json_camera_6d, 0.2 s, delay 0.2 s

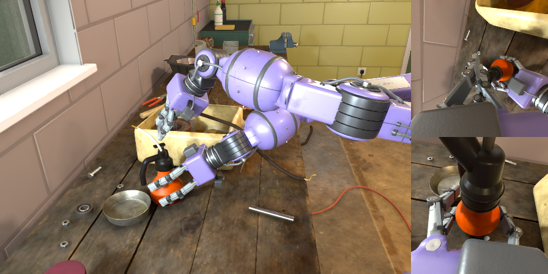R -123 140 1021, -83 47 30, 13 -36 93, 95. L -122 -27 966, -56 59 58, 81 25 54, 0. Camera 622, -3 -89 -45
{"right": {"position": [-0.123, 0.140, 1.021], "rotation": [-0.540, -0.808, -0.236, 0.130, -0.357, 0.925], "gripper": 0.095}, "left": {"position": [-0.122, -0.027, 0.966], "rotation": [-0.176, -0.769, 0.615, 0.806, 0.246, 0.538], "gripper": 0.000}}

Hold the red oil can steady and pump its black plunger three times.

{"right": {"position": [-0.122, 0.139, 1.021], "rotation": [-0.540, -0.808, -0.236, 0.130, -0.357, 0.925], "gripper": 0.087}, "left": {"position": [-0.122, -0.027, 0.966], "rotation": [-0.176, -0.769, 0.615, 0.806, 0.246, 0.538], "gripper": 0.000}}
